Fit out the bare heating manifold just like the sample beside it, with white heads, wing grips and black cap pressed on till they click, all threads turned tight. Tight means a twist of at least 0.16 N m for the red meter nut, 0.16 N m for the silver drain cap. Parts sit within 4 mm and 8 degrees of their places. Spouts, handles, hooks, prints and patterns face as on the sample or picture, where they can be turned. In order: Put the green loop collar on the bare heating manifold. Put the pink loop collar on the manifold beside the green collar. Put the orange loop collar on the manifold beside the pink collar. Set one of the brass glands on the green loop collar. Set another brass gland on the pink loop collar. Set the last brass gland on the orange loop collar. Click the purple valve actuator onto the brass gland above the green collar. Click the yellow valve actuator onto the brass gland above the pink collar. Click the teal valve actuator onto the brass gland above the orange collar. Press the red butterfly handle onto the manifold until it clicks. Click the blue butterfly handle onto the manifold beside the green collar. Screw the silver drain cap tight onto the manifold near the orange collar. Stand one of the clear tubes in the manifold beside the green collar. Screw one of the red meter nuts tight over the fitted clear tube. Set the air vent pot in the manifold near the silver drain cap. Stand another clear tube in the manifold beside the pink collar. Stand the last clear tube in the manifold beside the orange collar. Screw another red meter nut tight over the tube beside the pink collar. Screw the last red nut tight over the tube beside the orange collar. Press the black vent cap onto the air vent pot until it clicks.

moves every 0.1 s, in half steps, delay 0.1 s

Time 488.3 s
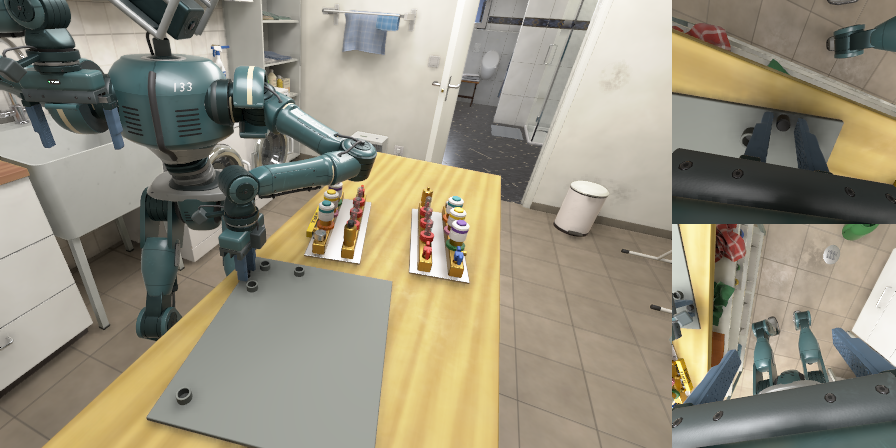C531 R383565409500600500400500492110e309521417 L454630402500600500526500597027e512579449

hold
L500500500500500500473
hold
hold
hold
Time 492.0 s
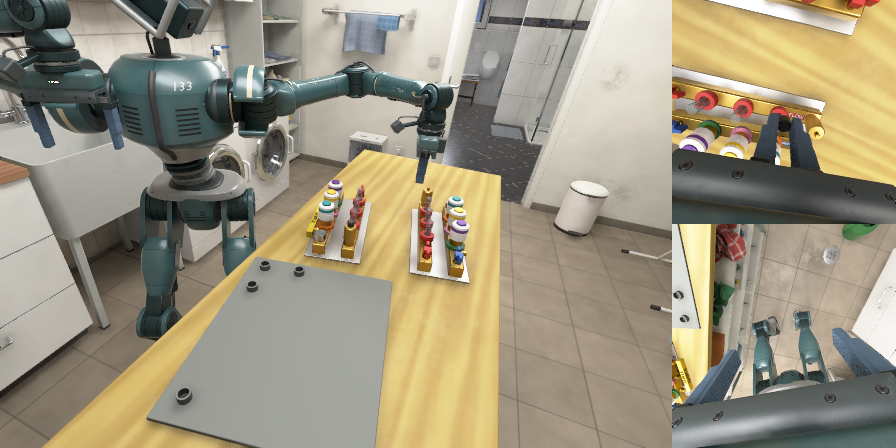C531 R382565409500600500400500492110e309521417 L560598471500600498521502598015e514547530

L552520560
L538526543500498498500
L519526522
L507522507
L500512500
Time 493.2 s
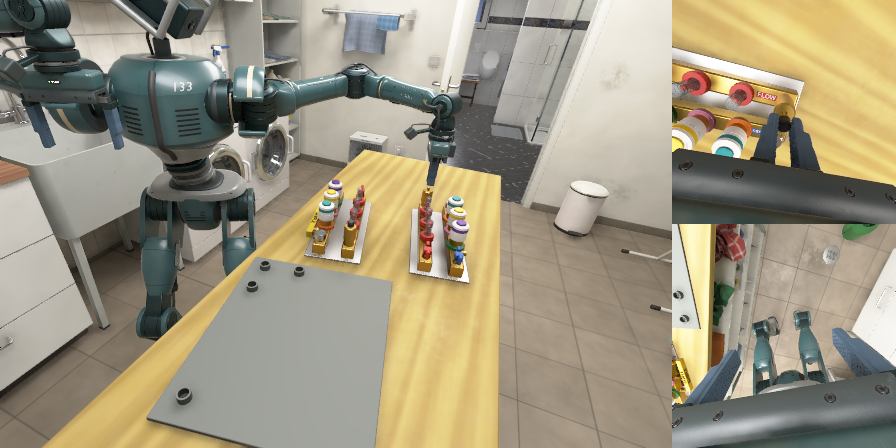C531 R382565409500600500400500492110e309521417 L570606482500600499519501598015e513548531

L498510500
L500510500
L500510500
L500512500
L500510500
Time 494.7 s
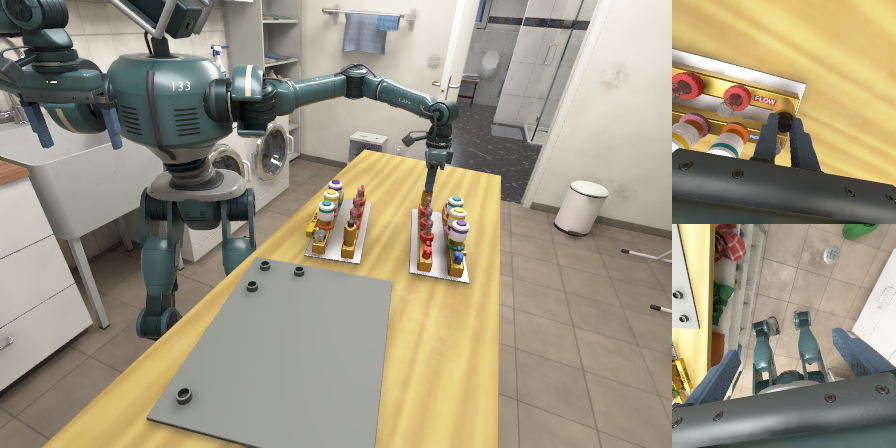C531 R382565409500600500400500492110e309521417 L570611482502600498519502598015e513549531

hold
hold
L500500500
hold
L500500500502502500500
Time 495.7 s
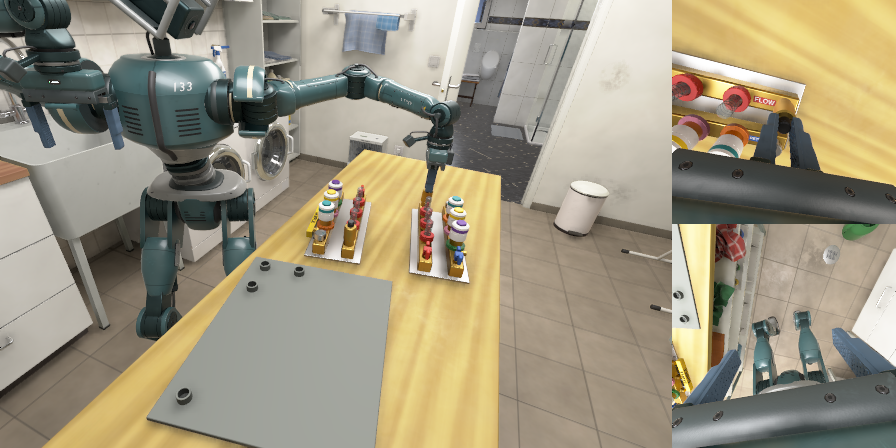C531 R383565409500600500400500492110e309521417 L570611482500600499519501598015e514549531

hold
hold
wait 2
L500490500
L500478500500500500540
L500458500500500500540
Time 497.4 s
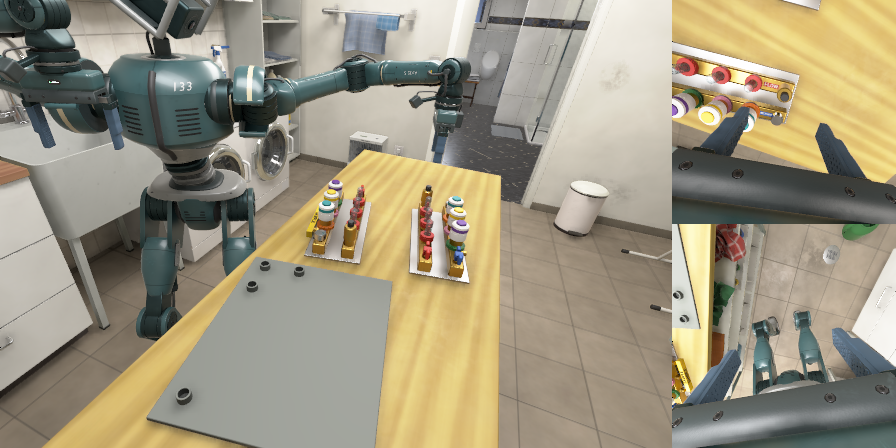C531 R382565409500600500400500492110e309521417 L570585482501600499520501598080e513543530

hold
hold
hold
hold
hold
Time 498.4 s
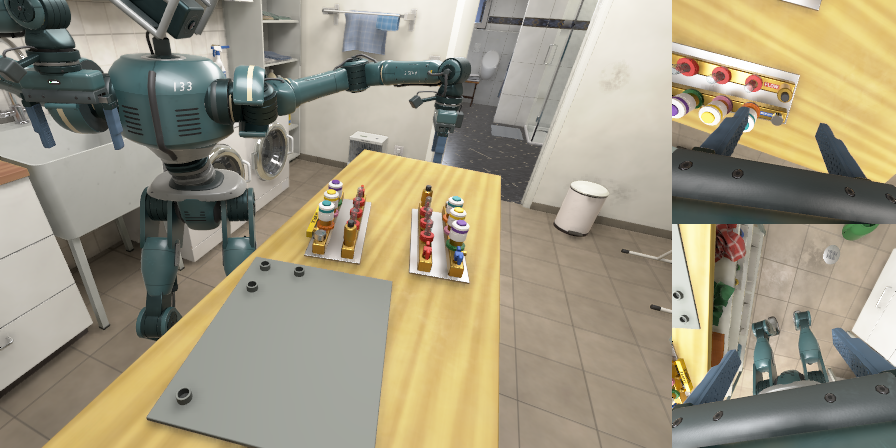C531 R382565409500600500400500492110e309521417 L570585482500600499520501598080e514543530

done
